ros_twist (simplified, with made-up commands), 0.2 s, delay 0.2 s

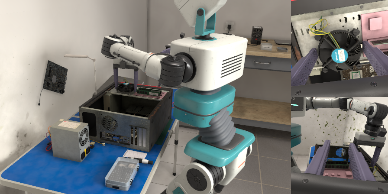R 446 -225 354, -23 97 0, 97 23 0, 42. L 533 12 189, 0 0 -100, -92 -40 0, 102. Base. Camera -555 1032 739, 63 -68 -38, -73 -68 1

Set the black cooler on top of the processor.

right_twist: {linear: {x: 0.000, y: 0.000, z: 0.000}, angular: {x: 0.00, y: 0.00, z: 0.00}}
right_gripper: {position: 0.042}
left_twist: {linear: {x: 0.000, y: 0.000, z: 0.000}, angular: {x: 0.00, y: 0.00, z: 0.00}}
left_gripper: {position: 0.070}
cmd_vel: {linear: {x: 0.000, y: 0.000}, angular: {z: 0.00}}
